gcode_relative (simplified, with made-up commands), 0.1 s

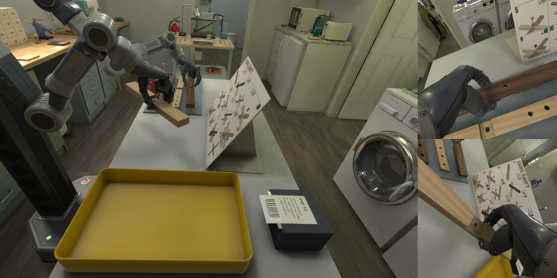R 495 -118 978, 18 -18 -97, 73 68 1, 34, tips 15 23 124, 23 72 125, 6 72 125, -10 43 56, -22 42 51. L 566 339 871, 2 -34 -94, -100 -6 0, 34, tips 15 -22 124, 23 -71 125, 6 -71 125, -10 -42 56, -22 -41 51. Base. Camera 632 -710 1276, 4 81 -58, 100 0 6

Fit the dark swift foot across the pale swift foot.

T1 G91 G1 X0.2 Y0.1 Z-4.5 A0.0 B0.0 C0.0 S19.2
T2 G91 G1 X0.0 Y0.0 Z0.0 A0.0 B0.0 C0.0 S18.7
